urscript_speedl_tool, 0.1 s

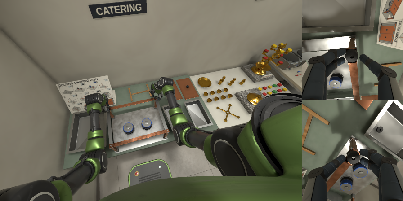R 40 824 551, 0 100 0, 83 0 -56, 32, tips 0 -25 145, 12 24 147, -12 24 147. L -345 822 449, 0 100 0, -7 0 100, 31, tips 0 25 146, 12 -23 147, -12 -24 146. Base. Camera 1026, 0 85 53, 100 0 0

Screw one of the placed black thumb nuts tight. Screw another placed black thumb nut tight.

speedl(in_tool([0.000, 0.000, 0.000, 0.00, 0.00, 0.00]), a=5) # right
rq_move(191) # right
set_thumb([0.000, 0.000, 0.000]) # right
set_index([0.000, 0.000, 0.000]) # right
set_middle([0.000, 0.000, 0.000]) # right
speedl(in_tool([0.000, 0.000, 0.000, 0.00, 0.00, 0.00]), a=5) # left
rq_move(192) # left
set_thumb([0.000, 0.000, 0.000]) # left
set_index([0.000, 0.000, 0.000]) # left
set_middle([0.000, 0.000, 0.000]) # left
set_base([0.000, 0.000, 0.00])
